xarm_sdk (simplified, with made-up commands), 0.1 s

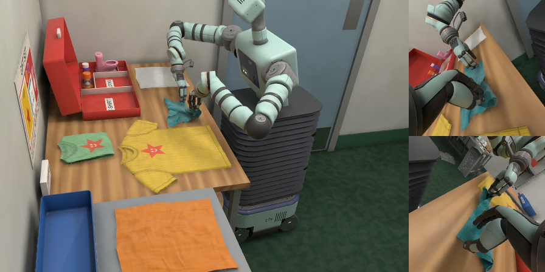R 436 -79 811, 0 0 -100, 12 99 0, 39, tips 12 14 105, 18 65 106, 3 65 106. L 429 84 837, 0 0 -100, -25 97 0, 0, tips 13 -35 103, 18 -48 105, 4 -47 105. Base. Camera 985 1469 1671, -34 -77 -55, -93 36 7
right.set_servo_cartesian([435.5, -79.5, 810.7, -179.8, -0.1, 173.0])
right.set_gripper_position(410)
right.move_thumb(12.2, 13.9, 104.7)
right.move_index(18.0, 65.5, 105.8)
right.move_middle(3.4, 65.4, 105.7)
left.set_servo_cartesian([429.2, 84.4, 837.2, 179.9, -0.2, -165.3])
left.set_gripper_position(0)
left.move_thumb(13.3, -35.4, 102.8)
left.move_index(17.7, -47.8, 104.8)
left.move_middle(4.1, -47.3, 104.7)
base.move(0.0, 0.0, 0.0)

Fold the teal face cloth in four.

right.set_servo_cartesian([435.4, -78.2, 810.2, -179.8, -0.1, 173.0])
right.set_gripper_position(417)
right.move_thumb(12.7, 13.0, 104.7)
right.move_index(17.9, 65.0, 105.8)
right.move_middle(3.4, 64.9, 105.7)
left.set_servo_cartesian([429.3, 84.5, 837.3, 179.9, -0.3, -165.3])
left.set_gripper_position(5)
left.move_thumb(14.5, -43.6, 99.7)
left.move_index(16.7, -41.0, 102.4)
left.move_middle(3.6, -45.0, 103.3)
